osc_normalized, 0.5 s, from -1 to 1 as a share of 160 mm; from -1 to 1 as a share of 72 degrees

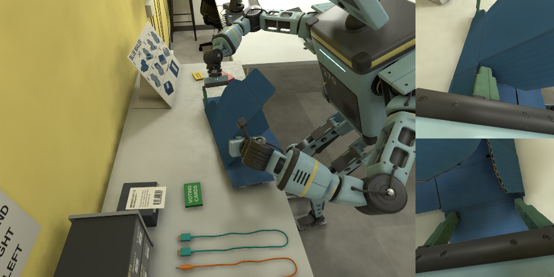R 538 -212 818, -1 52 -85, 100 3 0, 106. L 542 144 906, -1 -84 -54, -100 2 -1, 0. Base. Camera 748 733 1527, -11 -70 -70, -98 18 -3

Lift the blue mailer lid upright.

[0.000, 0.000, 0.000, 0.000, 0.000, 0.000, -0.93, -0.117, -0.004, -0.171, 0.060, 0.001, -0.003, 1.00, 0.000, 0.000, 0.000]
